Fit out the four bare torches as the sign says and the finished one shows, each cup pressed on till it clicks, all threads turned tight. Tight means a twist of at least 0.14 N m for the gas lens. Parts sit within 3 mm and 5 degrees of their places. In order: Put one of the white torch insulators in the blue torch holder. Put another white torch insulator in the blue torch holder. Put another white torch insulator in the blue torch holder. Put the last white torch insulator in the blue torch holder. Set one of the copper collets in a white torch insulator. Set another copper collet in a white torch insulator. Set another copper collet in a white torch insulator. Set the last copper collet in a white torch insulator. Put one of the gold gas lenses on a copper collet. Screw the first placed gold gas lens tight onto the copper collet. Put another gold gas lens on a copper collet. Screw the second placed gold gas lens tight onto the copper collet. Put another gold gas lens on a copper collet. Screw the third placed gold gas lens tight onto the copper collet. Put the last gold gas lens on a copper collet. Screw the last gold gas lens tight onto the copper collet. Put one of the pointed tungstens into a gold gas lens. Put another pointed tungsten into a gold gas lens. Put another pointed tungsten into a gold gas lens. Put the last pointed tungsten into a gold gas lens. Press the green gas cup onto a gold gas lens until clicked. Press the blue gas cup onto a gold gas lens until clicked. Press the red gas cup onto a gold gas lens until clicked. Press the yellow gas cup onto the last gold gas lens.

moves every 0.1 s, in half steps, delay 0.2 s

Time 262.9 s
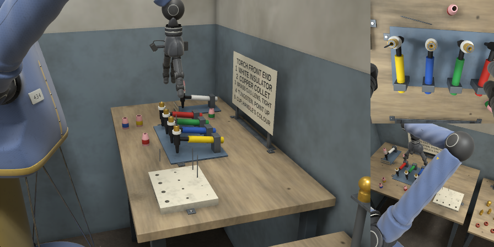C522 R489589570499600502474497597152t500411678i515589679m485589679e445477469

Rm500488500
R498496502t500511499i500489500m500489500
Rt500508499i500489499m500489499
Rt500507500i500489500m500489500
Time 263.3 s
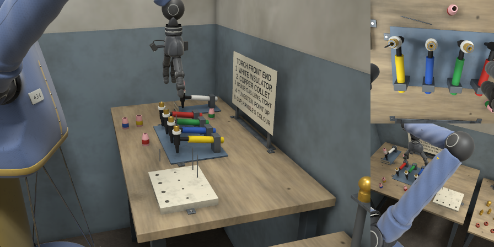C522 R489589570499600502474497597137t500419677i515578678m485578678e445477469

Rt500506500i500489500m500488500
Rt500506500i500488500m500488500
Rt500507500i500488500m500488500
Rt500508500i500488500m500488500
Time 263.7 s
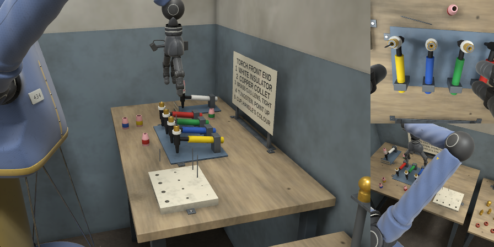C522 R489589570499600502474497597115t500428677i515565678m485565678e445477469

Rt500509500i500488500m500488500
Rt500509500i500488497m500488496 B497498501
Rt500509500i500488492m500488491 B492495503
R496496502t500510500i500488486m500487485 B485490507
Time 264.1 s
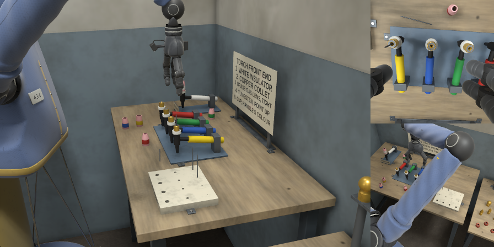C522 R489589570499600502474497597091t500437677i515551678m485551678e444477469

Rt500510500i500488485m500488486 B477485510
Rt500510496i500489489m500489490 B470481512
Rt500512490i500490495m500490496 B465477514
Rt500512485i500491498m500490498 B459473517
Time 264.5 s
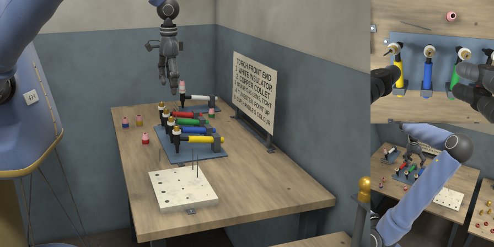C522 R483589569499600502472498596066t500447677i515536665m485535664e440477467

Rt500512486i500488500m500489500 B454470519
Rt500510491i500495500m500495500 B450467520
Rt500508496i500495500m500495500 B446464522
Rt500506499i500497500 B443462523
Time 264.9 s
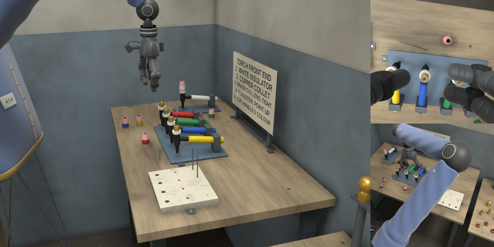C522 R462589565499600502467498594036t500464661i515523660m485522660e423477460

Rt500505500 B441461524
Rt500506500 B440460525
Rt500507500 B440460525
Rt500506500 B441460524
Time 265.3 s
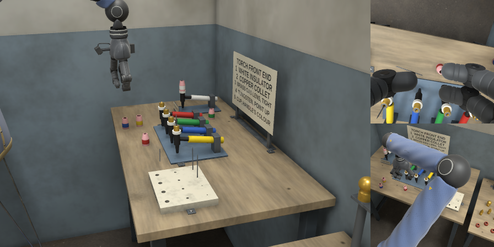C522 R437588558499600502460498592025t500472659i515519660m485519660e405477451

Rt500501499 B442461523
Rt500501498i500498499m500498499 B445463523
Rt500500499i500499499m500499500 B448466522
Rt500503499i500498499 B451468520
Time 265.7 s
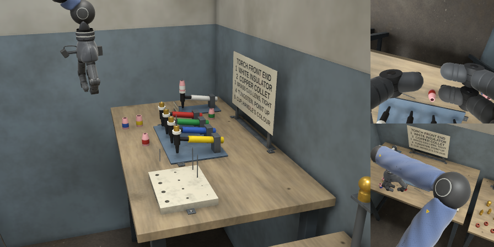C522 R415588551499600502455498589019t500478659i515519660m485519660e392477443

Rt500503499i500498499m500499499 B456471518
Rm500498499 B462474516
Rt500501501i500501500m500501500 B467478513
Ri500502501m500501501 B473483511
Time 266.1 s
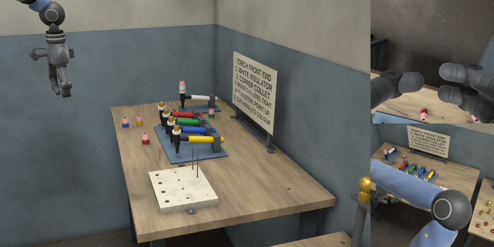C522 R392588542499600502449498586015t500480657i515517659m485518659e375477432

B480488508
B487492505
hold
hold
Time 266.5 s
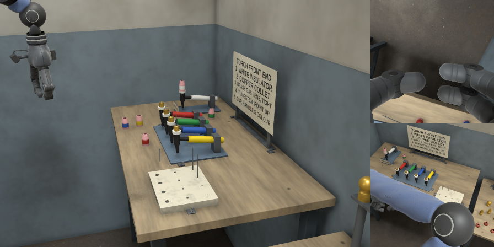C522 R382588537499600502446497584015t500480658i515518660m485518660e370477429

hold
hold
hold
hold
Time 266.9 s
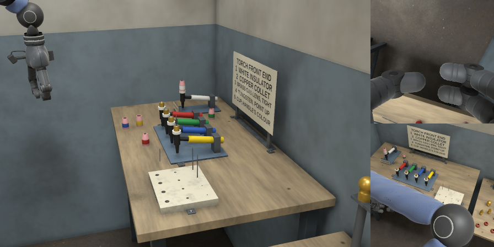C522 R381589537498600502446498584016t500480658i515518660m485518660e369477428

hold
hold
R508512503500494500500
R522526506500484498500
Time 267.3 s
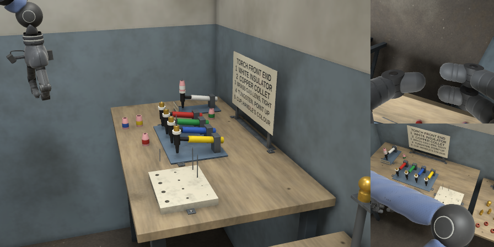C522 R381588537498600502446497584016t500480658i515518660m485518660e369477428

R545536510500474498500
R567540512500466496500e516518523
R583542515500462496500e516520529
R587542516500458496500e517520534
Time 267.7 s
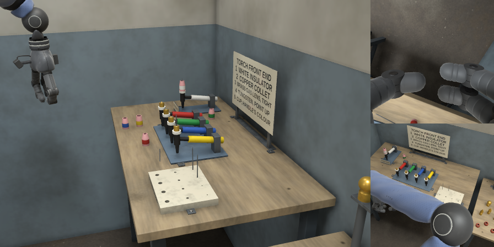C522 R388595538499600502435498576016t500480658i515518660m485518660e372480431

R589540516500458496500e517522536
R591538516501458494500e515522537
R593538516501458494500e515524541
R593536516501458494500e514524543
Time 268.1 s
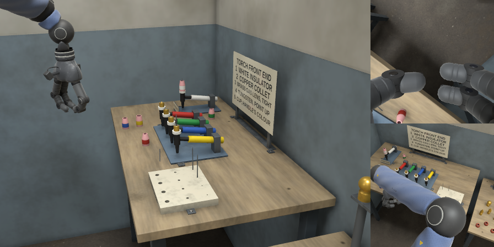C522 R405603541500600502417499556016t500480658i515518660m485518660e374483437

R593534516501458494500e518530544
R593536516501458494500e531550539
R593536518501458494500e533558537
R593538516501458494500e537566537
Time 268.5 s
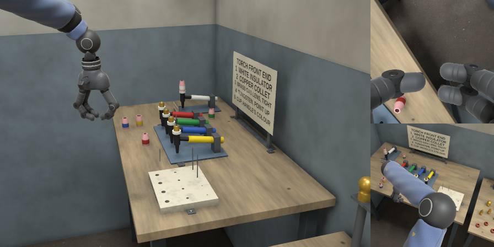C522 R428612544502600502403501524016t500480658i515518660m485518660e379491448

R593538516499458494500e539574537
R591538516499458494500e536576543
R589542518499458494500e534582545
R589542518499460494500e534592547
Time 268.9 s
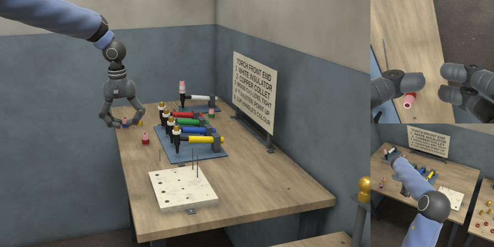C522 R447620547503600502400504497016t500480658i515518660m485518660e384501454

R581546515499468494500e528586551
R571548512500476496500e522582548
R547542510500488496500e517568536
R526532506500496496500e512550525
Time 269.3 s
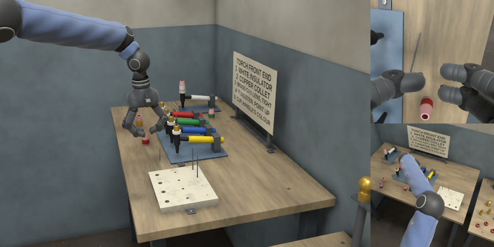C522 R466630550505600502405505469016t500480658i515518660m485518660e391518464

R508514503
R500502500
hold
hold
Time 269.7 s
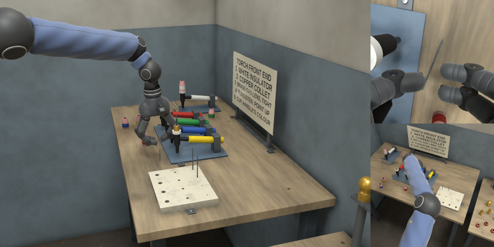C522 R473637551506600503407507463016t500480658i515518660m485518660e393527468

R498512502
R496526502
R496538502500500498500
R496542502
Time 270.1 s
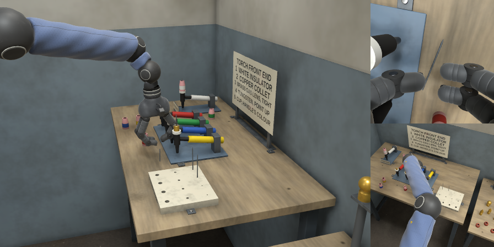C522 R473639551507600503407507463016t500480658i515518660m485518660e394528468

R496538502
R496528502
R496518500
R496514500
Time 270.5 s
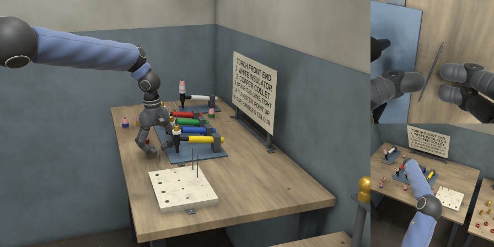C522 R473647551507600503407508463016t500480658i515518660m485518660e395532467

R498506500
hold
R498498502
hold
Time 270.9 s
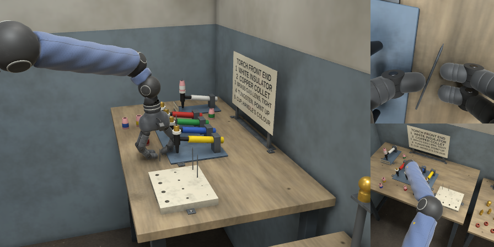C522 R473650551507600503407508463016t500480658i515518660m485518660e396534467

hold
hold
Rt500499501
R498500500
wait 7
Rt500498501
hold
hold
Rt500504501i500495500m500495500
hold
Rt500504500i500495500m500495500
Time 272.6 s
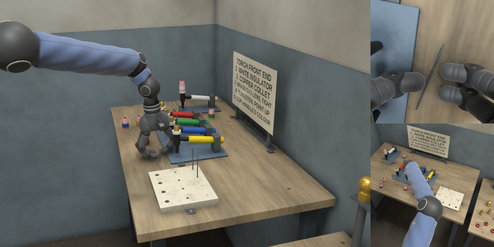C522 R473651551508600503407508463016t500480658i515518660m485518660e396534467

Rt500504500i500495500m500495500
R496498502t500503500i500495500m500495500
Rt500503500i500495500m500495500
Rt500504500i500495500m500495500
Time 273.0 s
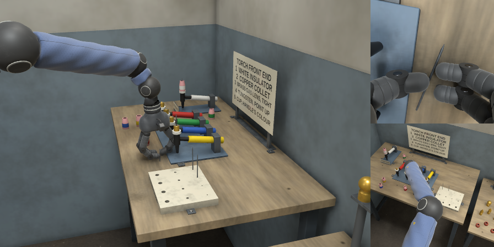C522 R473651551508600503407508463004t500485658i515512660m485512660e396534467

R498498500t500504500
Rt500504500i500501500
R498500502t500500499i500499500
R498500502t500502499i500497499m500497499
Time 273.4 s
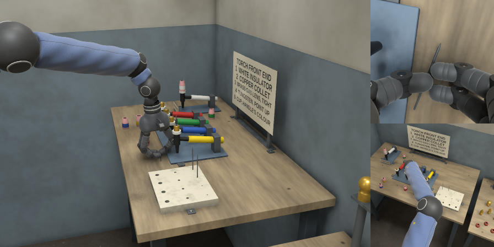C522 R473651551507600503407508463000t500490658i515507660m485507660e396534467

Rt500501499
R498500500
hold
hold
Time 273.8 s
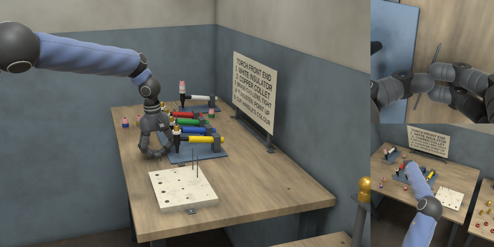C522 R473651551507600503407508463000t500491658i515505659m485505660e396535467

R498492502
R498484502
R496474500
R496466500t500502499
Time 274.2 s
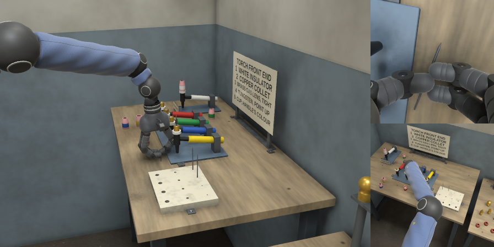C522 R473650551507600503407508463000t500491658i515505659m485505659e396534467

R498454500
R498442502
R498432502
R496430502
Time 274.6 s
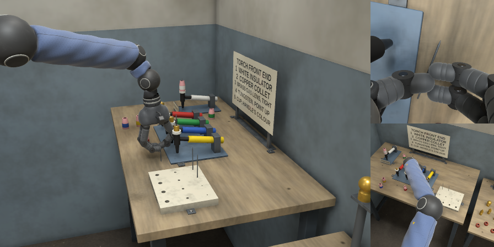C522 R473643551507600503407508463000t500491657i515505659m485505659e395531467

R498432500t500500501i500500501m500501500
R498434500t500500501i500500501m500501500
R498444500t500501500i500500501
R498456502i500499499m500499499
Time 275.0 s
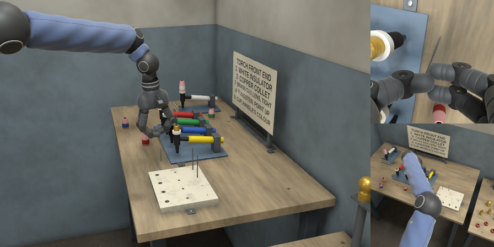C522 R473629551508600503407508463000t500491658i515505660m485505660e392523467

R498476502
Rt500501499
Ri500500499m500499500
hold
